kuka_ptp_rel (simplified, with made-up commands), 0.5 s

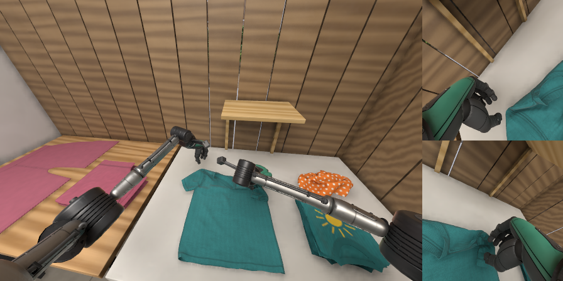R joints 67 26 -80 96 19 -99 97, 553 -98 870, 12 -12 -99, 82 -54 17, 22, tips 15 28 124, 21 65 126, 4 65 125, -13 66 122, -28 68 110. L joints 57 22 -38 67 41 -65 3, 669 151 879, -1 1 -100, -93 36 1, 26, tips 15 -26 124, 21 -67 125, 4 -67 125, -13 -68 121, -28 -70 109. Torso joints 267. Base. Camera 136 14 1341, 83 13 -54, 15 -99 -2

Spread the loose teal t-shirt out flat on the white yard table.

R: PTP_REL {A1 -2.78, A2 -7.39, A3 -0.78, A4 -7.65, A5 -3.36, A6 -10.24, A7 13.31}
R: GRIP(21.7)
L: PTP_REL {A1 0.00, A2 0.01, A3 -0.01, A4 0.09, A5 -0.03, A6 -0.05, A7 0.06}
L: GRIP(26.1)
